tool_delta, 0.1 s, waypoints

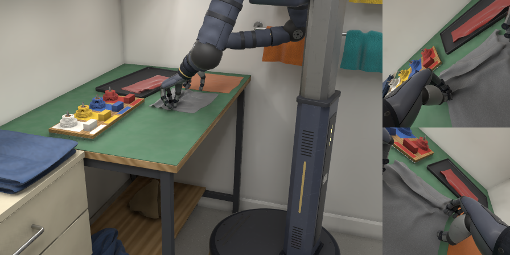R 13 567 1843, 0 100 0, -94 0 35, 46, tips 15 17 124, 21 78 125, 4 77 125, -13 78 122, -28 80 109. L -71 576 1647, 0 100 0, 94 0 -35, 0, tips 15 -39 126, 21 -53 126, 4 -51 127, -13 -47 122, -28 -48 110. Base. Camera 596, 0 38 93, 100 0 0

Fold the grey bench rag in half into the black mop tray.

R501500502500500500501i500500500m500500500l500501500 L500500501t501478492i499513495m501508496r500500500l500500500 B500500500
